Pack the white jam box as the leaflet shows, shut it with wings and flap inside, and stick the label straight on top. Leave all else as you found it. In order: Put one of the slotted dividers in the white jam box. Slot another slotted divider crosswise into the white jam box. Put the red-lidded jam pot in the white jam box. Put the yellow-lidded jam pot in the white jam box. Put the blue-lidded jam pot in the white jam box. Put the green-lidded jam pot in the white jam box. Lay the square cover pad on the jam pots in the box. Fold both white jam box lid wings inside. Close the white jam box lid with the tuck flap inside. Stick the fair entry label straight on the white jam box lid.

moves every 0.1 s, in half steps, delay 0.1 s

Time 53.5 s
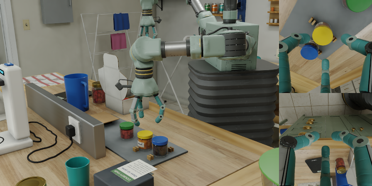C516 R511556727500600500506500400028t500478646i519511646m481511646e574482756 L503596507500600501466499594067t500542646i536480646m464479646e574534504

hold
L502496504498500500500
L502498504
L500516506
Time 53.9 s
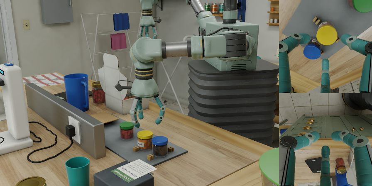C516 R511556727500600500506500400028t500478646i519511646m481511646e574482755 L503596506500600500465499594067t500542646i536480646m464479646e574534504

L498534508
L498544508
L498542506
L500538504
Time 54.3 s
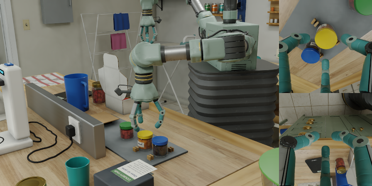C516 R511556727500600500506500400028t500478646i519511646m481511646e574482755 L502601507500600500465500594067t500542646i536480646m464479646e573536504

L502534502
L502520502
hold
L502498502
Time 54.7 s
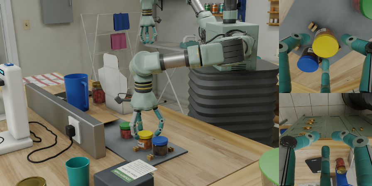C516 R511556727500600500506500400028t500478646i519511646m481511646e574482755 L502608507500600500465500594067t500542646i536480646m464479646e572538504

Lt500496500i497502500m503502500
Lt500489500i490505500m510506500
Lt500498500i499500500m501501500
Lt500496499i494503499m506503499
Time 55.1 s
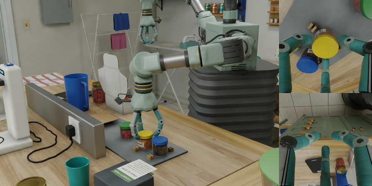C516 R511556727500600500506500400028t500478646i519511646m481511646e574482755 L502608507500600500465500594055t500535646i531482646m469482647e572539504

Lt500492498i489506497m511506497
Lt500487497i484509495m516509495
Li487507496
Lt500492498
hold
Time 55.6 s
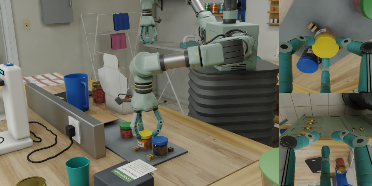C516 R511556727500600500506500400028t500478646i519511646m481511646e574482756 L502608507500600500465500594047t500532645i527484645m472484646e572539504

hold
hold
hold
L502496504
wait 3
L502454504
L502414510498502500500
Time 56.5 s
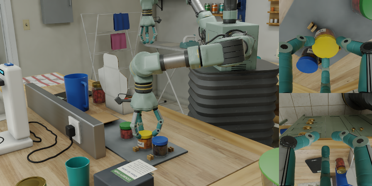C516 R511556727500600500506500400028t500478646i519511646m481511646e574482755 L502608507500600500465500594047t500532646i527484645m472484646e572539504

L502394524498506500500
L505410546498512500500
L507438574500520502500e490466510
L507462598500528502500
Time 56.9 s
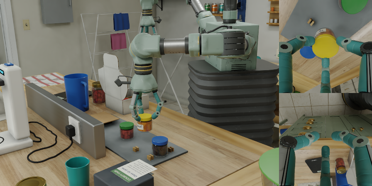C516 R511556727500600500506500400028t500478646i519511646m481511646e574482756 L502592512500600499469501595047t500532646i527485645m472484646e573532504

L508482614498532502500
L508490624498534502500
L508496628498536502500
L510496630500536502500
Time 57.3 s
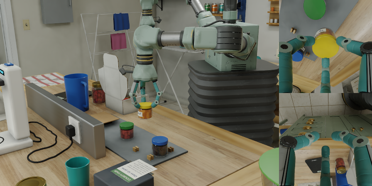C516 R511556727500600500506500400028t500478646i519511646m481511646e574482755 L503589533498600498489502599047t500532646i527485645m472484646e570529506

L510496630500536504500
L510496630500536504500
L510496628500536502500
L508496628500536502500
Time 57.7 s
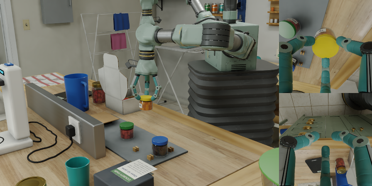C516 R511556727500600500506500400028t500478646i519511646m481511646e575482755 L505589556495600498512503599047t500532646i527485645m472484646e562527511

L510496628500536502500
L508496628500538504500
L498496624500538504500
L486496618500536504500e427484579
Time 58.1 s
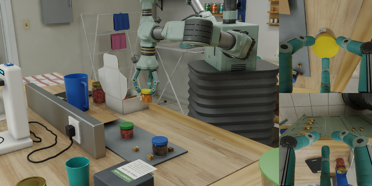C516 R511556727500600500506500400028t500478646i519511646m481511646e575482755 L506589580493600498535504594047t500532646i527485645m472484646e550524521

L465496610500536504500
L447498599500536504500
L427500593498536504500
L415500587498536502500
